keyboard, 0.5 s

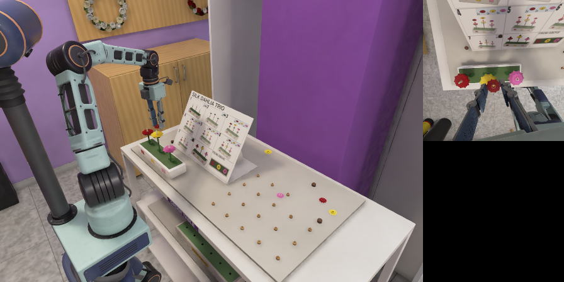R -261 590 1110, 1 100 -1, 78 -2 -63, 35. Base. Camera 819, -2 53 85, 100 4 0

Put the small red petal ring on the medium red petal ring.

> a65 f23 w72 q5 x5
